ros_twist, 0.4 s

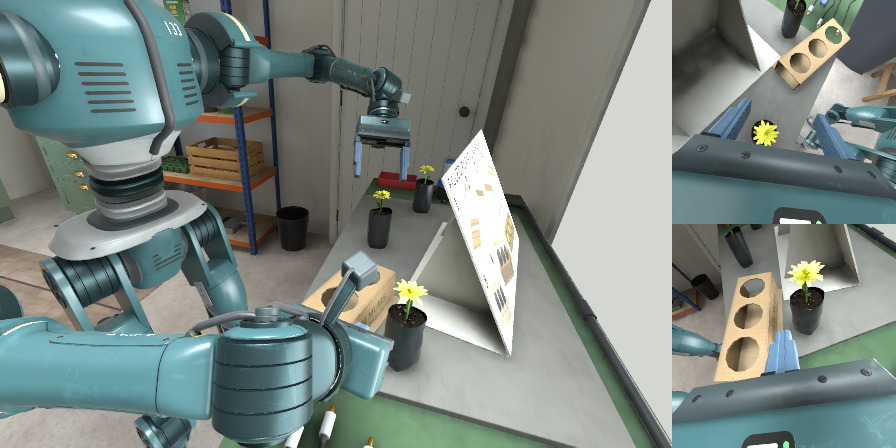R 534 -42 111, -5 81 -58, 100 7 1, 0. L 405 292 204, 28 -55 -79, -84 -54 8, 88. Base. Camera 650 -305 415, -45 76 -46, 85 52 3

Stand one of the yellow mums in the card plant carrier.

right_twist: {linear: {x: 0.000, y: 0.000, z: 0.000}, angular: {x: 0.00, y: 0.00, z: 0.00}}
right_gripper: {position: 0.000}
left_twist: {linear: {x: -0.052, y: 0.130, z: -0.042}, angular: {x: -0.06, y: -0.27, z: 0.43}}
left_gripper: {position: 0.088}
cmd_vel: {linear: {x: 0.000, y: 0.000}, angular: {z: 0.000}}
